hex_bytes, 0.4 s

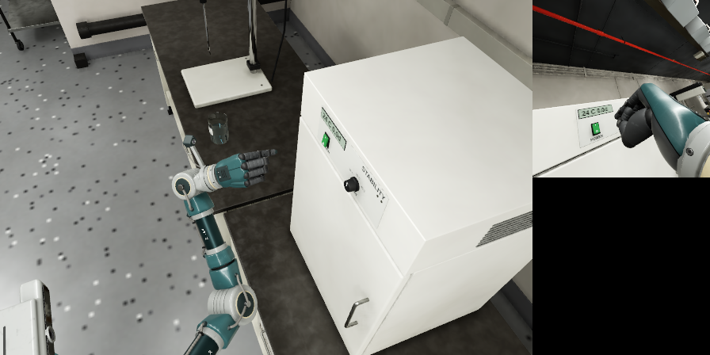R 14 686 641, 93 -1 36, 23 -76 -61, 0, tips 21 44 80, 18 48 124, 6 43 74, -10 40 66, -22 38 60. Camera 2266, 0 77 64, 100 0 0

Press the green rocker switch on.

done
